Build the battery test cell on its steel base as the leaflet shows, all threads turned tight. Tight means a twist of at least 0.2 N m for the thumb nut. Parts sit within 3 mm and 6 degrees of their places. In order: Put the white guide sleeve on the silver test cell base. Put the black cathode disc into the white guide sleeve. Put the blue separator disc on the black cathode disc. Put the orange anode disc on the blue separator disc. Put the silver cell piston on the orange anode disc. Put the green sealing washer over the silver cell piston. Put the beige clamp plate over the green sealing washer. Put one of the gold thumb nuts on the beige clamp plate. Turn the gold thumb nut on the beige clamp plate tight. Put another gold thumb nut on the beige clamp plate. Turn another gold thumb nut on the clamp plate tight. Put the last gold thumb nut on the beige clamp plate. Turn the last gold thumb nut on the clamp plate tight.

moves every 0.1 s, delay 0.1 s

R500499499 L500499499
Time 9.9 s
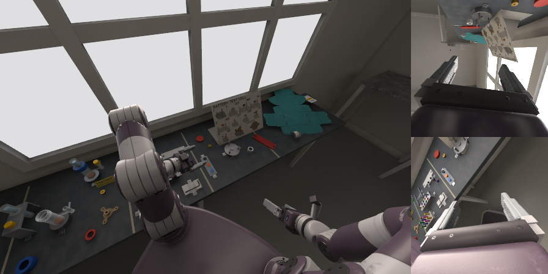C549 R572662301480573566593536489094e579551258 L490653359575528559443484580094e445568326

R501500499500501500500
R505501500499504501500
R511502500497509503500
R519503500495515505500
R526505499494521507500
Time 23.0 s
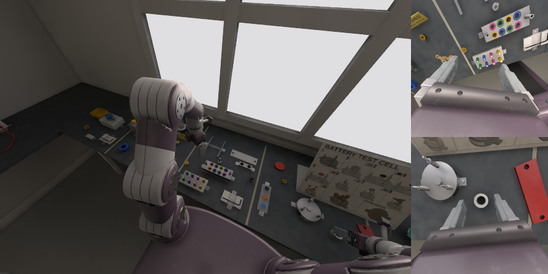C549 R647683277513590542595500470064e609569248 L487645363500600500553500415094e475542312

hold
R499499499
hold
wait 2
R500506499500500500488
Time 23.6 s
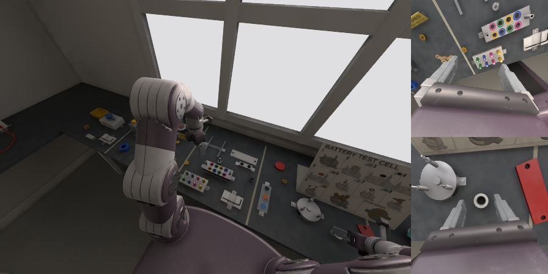C549 R647684278513590542595500470064e610569248 L487645363500600500553500415094e475542312

R500514499
R500520499
R500522499
R500519499
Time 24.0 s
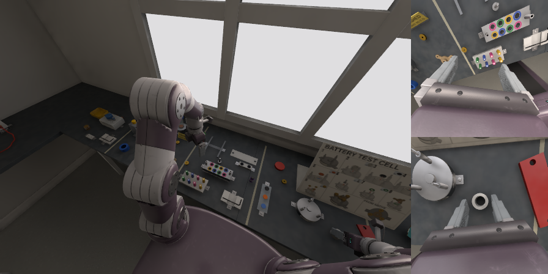C549 R647691277513590542595500470052e612574248 L486645363500600500553500415094e475542312

R499514499
R499506499
hold
hold
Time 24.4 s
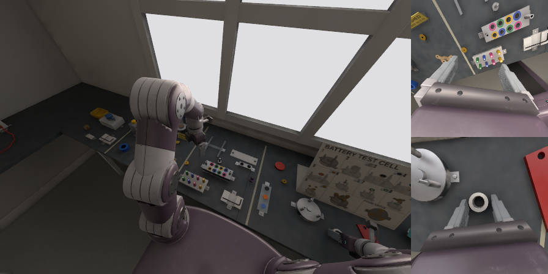C549 R647696277513590542595500470052e614579248 L486645363500600500553500415094e475542312

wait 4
R499499500
hold
hold
hold
R499499499500500500484
hold
hold
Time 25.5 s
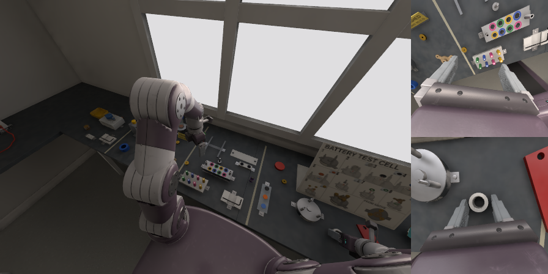C549 R647696277513590541595500470041e614579248 L486645363500600500553500415094e475542312

hold
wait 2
R499491500
R498482500500498500500
R496473502500491500500
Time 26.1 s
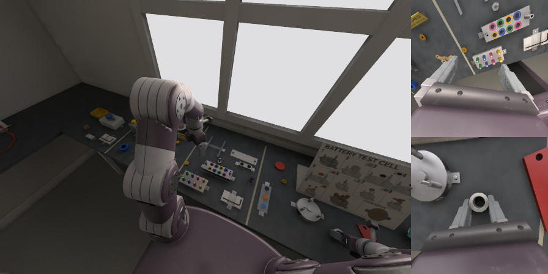C549 R647694277513590541595500470039e613578248 L486645363500600500553500415094e474542312

R494469504500485500500
R491469507500481501500
R488473510500480501500
R485476515500480501500
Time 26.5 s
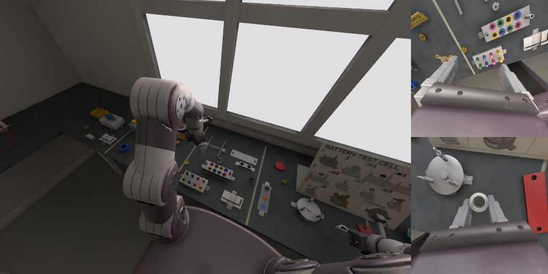C549 R645682280504590543600500491039e611569248 L487645363500600500553500415094e475542312

R483479520501481501500
R481482524501481501500
R478485527500481501500
R476489530500480500500
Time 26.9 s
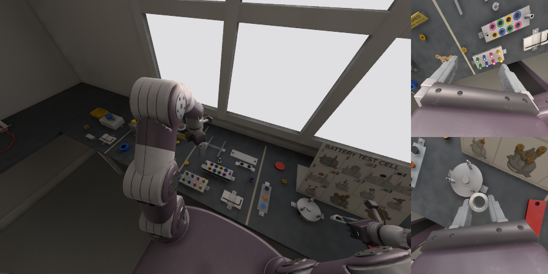C549 R638674289491590543598501519039e608563253 L487645363500600500553500415094e475542312

R475492531501480500500
R479498527501481501500
R484503519500482501500
R490508510500484500500
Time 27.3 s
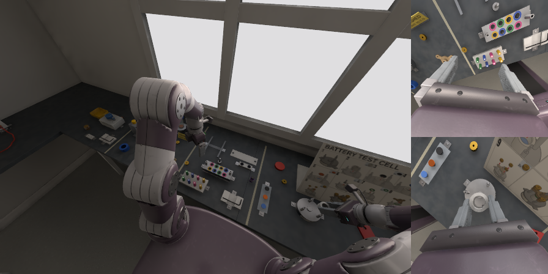C549 R629672301479590538589501546039e605562261 L487645362500600500553500415094e475542312

R494511505501487500500
R497512501501492500500
R498510500
R499505499
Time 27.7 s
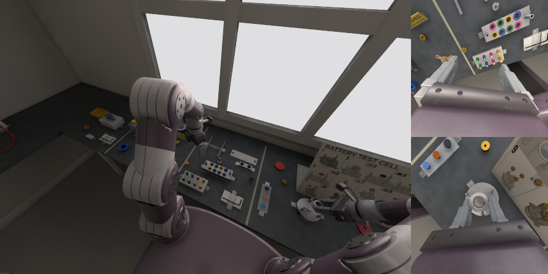C549 R627677303473590535580501559039e607567265 L486645362500600500553500415094e475542312

R499501499
hold
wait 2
R499505501
R499512502501500499500
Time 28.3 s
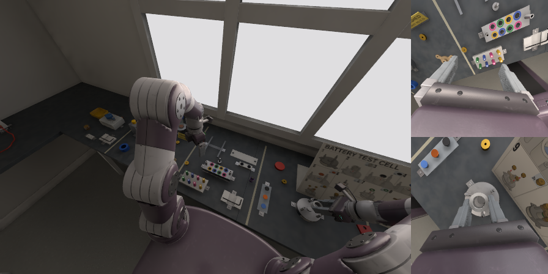C549 R627678303473590535581501559039e608568266 L486645362500600500553500415094e475542312

R499518501
R499521500
R500518500
R499513499
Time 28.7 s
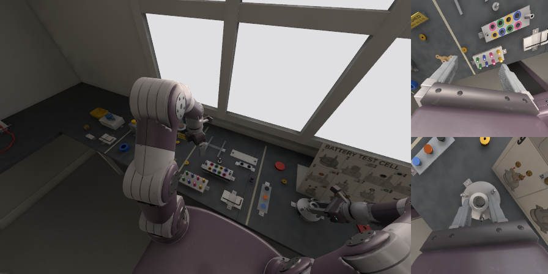C549 R627685304474590535580500559039e611573267 L486645362500600500553500415094e475542312

R499508499
R499506499
R500503499
hold
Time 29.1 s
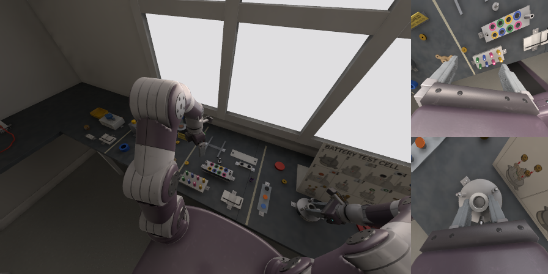C549 R627690304474590535580500559039e612577268 L486645362500600500553500415094e475542312

R499499500
R499499500
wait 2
R499499499500501500510
R499499499500501500507
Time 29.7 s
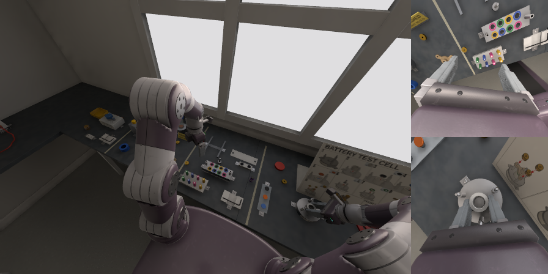C549 R627690304474590535580500559039e612577268 L486645362500600500553500415094e475542312

R499499500500500500500
hold
hold
hold
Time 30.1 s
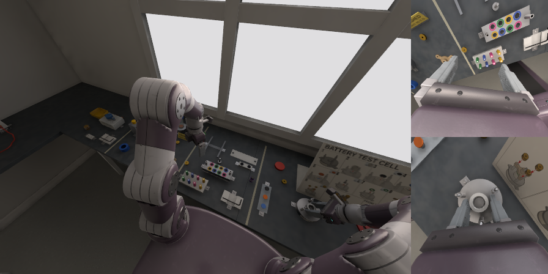C549 R627691304474590535581500559046e612577268 L486645362500600500553500415094e475542312

R499491499
R499481499
R498469500500501500500
R493462503500502500500
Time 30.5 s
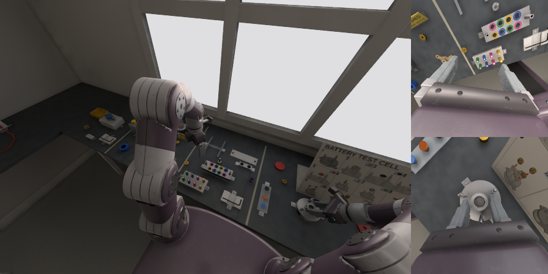C549 R627686304474590535581500559046e611574267 L486645362500600500553500415094e474542312

R479467512500504500500
R465478522500505500500
R456488528500505500500
R453494529500504501500
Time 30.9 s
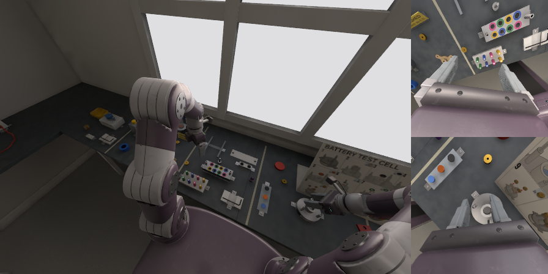C549 R617674311477590537584500554046e602563268 L486645363500600500553500415094e475542312

R453497529500503501500
R454500529500503501500 L500499499
R454503528501504500500
R456507528501505500500
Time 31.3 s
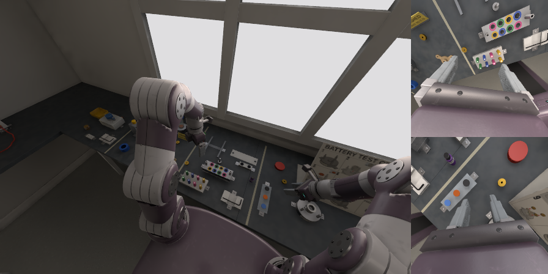C549 R598673323479590537587500549046e590560276 L487645362500600500553500415094e475542312

R460514525501505500500
R467521521501505501500
R480523512501504501500
R491520505501503500500
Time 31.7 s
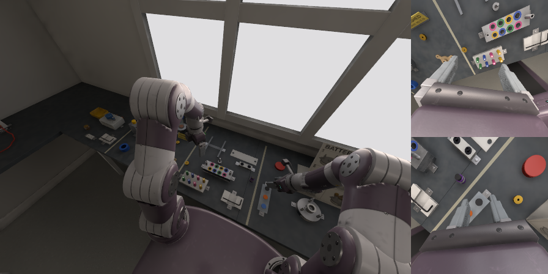C549 R583680333481590539590500543046e580564283 L487645362500600500553500415094e475542312

R497516501
R499512499500501500500
R500506499
R500502499
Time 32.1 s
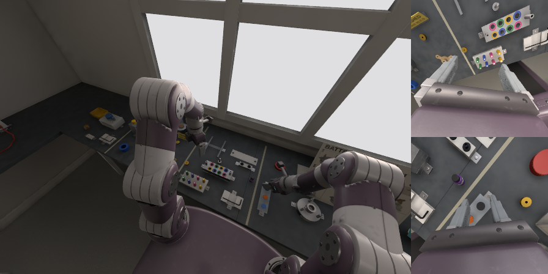C549 R581687333482590539591500541046e579570286 L487645362500600500553500415094e475542312

hold
hold
hold
R500503499501500500490
R500508498
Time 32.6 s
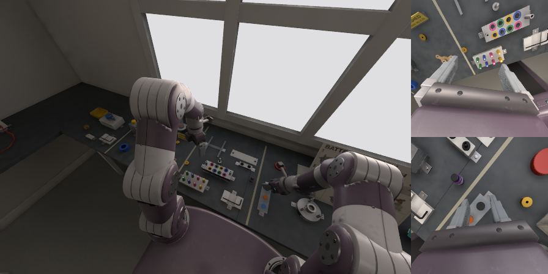C549 R582687333482590540591500541046e579571286 L487645362500600500553500415094e475542312

R499512498
R499513499
R500511499
R500508499
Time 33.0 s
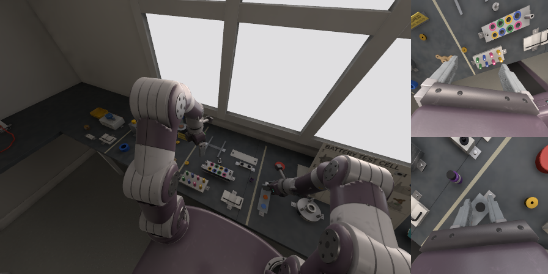C549 R581692333482590540591500541036e580575287 L487645362500600500553500415094e475542312

hold
hold
hold
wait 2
R500500499500500500485
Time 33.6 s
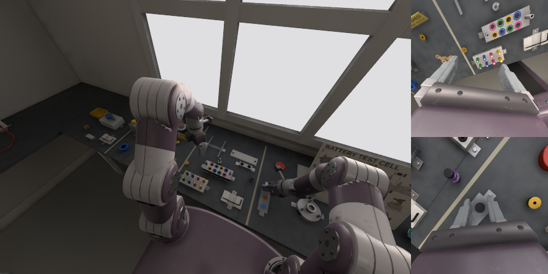C549 R581694333482590540591500541036e580577287 L487645362500600500553500415094e475542312

hold
hold
R499499499
hold
hold
